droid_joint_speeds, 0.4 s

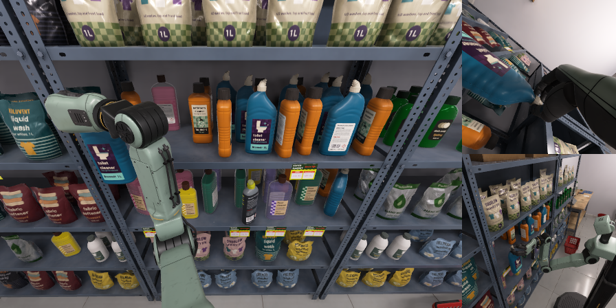R joints -24 58 125 39 -90 -90, 588 373 1372, 90 44 4, -44 90 0, 19, tips 21 39 148, 32 79 150, 8 74 149, -13 51 67. Torso joints 509. Base. Head 0 31. Camera 121 1 1512, 85 0 -52, 0 -100 0

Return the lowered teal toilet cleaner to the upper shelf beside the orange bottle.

[0.04, 0.15, -0.27, 0.08, 0.09, -0.07, 0.97, 0.000, 0.000, 0.000, 0.000, 0.000, 0.000, 0.000, 0.000, 0.000, 0.000, 0.000, 0.000, 0.000, 0.000, 0.000, 0.000, 0.00, 0.00]
